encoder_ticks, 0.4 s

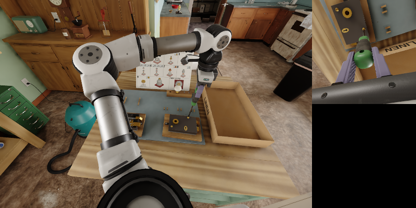R joints -19 114 81 104 65 92 -155, 607 -287 259, 1 0 -100, 92 -39 1, 31. Torso joints 641. Base. Camera 248 -17 613, 67 -14 -73, -21 -98 0
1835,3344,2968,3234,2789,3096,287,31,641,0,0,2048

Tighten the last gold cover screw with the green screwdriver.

1833,3339,2974,3243,2795,3089,284,22,641,0,0,2048
